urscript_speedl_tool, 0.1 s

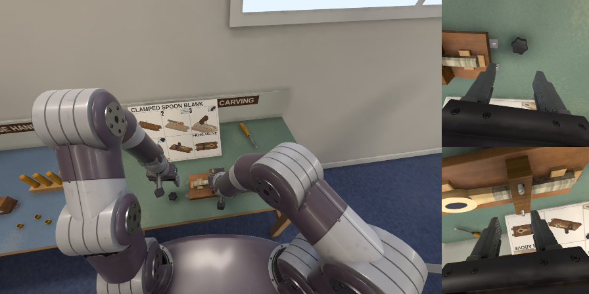R -12 656 387, -13 77 62, -98 -2 -19, 48. L -211 640 345, 0 99 12, -100 0 0, 60. Base. Head 0 50. Camera 767, 0 77 64, 100 0 0

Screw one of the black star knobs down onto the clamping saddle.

speedl(in_tool([0.042, -0.220, -0.094, -0.10, -0.09, -0.17]), a=5) # right
rq_move(125) # right
speedl(in_tool([0.021, 0.006, 0.033, 0.03, 0.31, 0.01]), a=5) # left
rq_move(92) # left
set_base([0.000, 0.000, 0.00])
set_head([0.00, 0.00])
